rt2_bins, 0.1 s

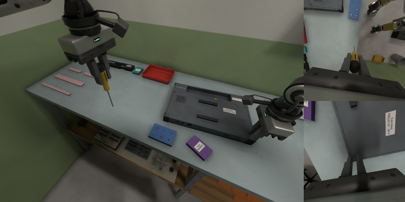R 332 -372 899, 0 0 -100, 94 -35 0, 13. L 420 129 1094, 0 -2 -100, -87 50 -1, 21. Base. Camera 120 -2 1307, 69 -2 -72, -3 -100 0

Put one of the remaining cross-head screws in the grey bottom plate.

0 128 128 130 128 128 128 206 128 128 128 128 128 128 255 128 128 128
